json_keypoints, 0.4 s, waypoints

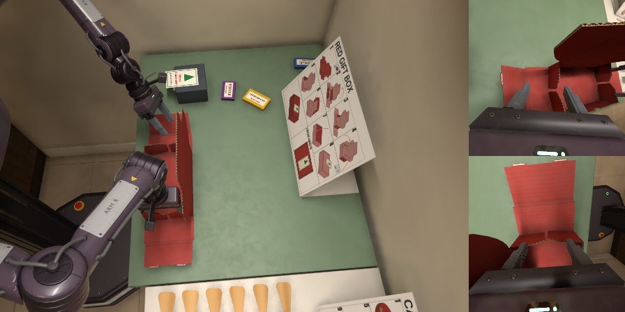R 446 -81 79, -1 0 -100, -100 1 1, 77. L 455 199 97, 43 -42 -80, -21 -91 37, 66. Base. Camera 625 -417 1055, 4 45 -89, 100 -9 0
{"right": {"points": [446.2, -81.2, 199.1, 494.1, -81.9, 78.8, 397.1, -80.7, 79.3]}, "left": {"points": [403.6, 249.3, 193.1, 445.9, 159.7, 112.9, 463.8, 238.0, 81.2]}, "base": [0.0, 0.0, 0.000]}

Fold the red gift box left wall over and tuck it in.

{"right": {"points": [444.5, -84.3, 184.8, 492.9, -84.8, 64.4, 394.7, -83.9, 65.1]}, "left": {"points": [406.3, 223.0, 183.0, 450.2, 142.3, 99.0, 463.7, 202.6, 74.4]}, "base": [0.0, -0.2, -0.001]}
